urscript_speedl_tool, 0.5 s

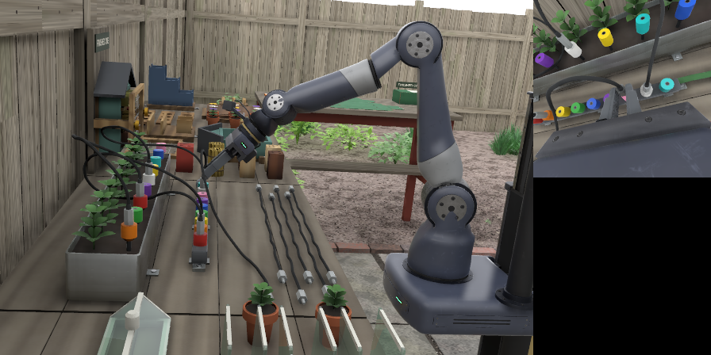R -111 358 1356, -70 71 -7, -9 2 100, 15. Base. Camera 472, 2 26 97, 100 -7 0

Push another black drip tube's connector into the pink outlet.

speedl(in_tool([-0.001, -0.002, 0.015, 0.00, 0.00, 0.01]), a=5)
rq_move(255)
set_base([0.000, 0.000, 0.000])
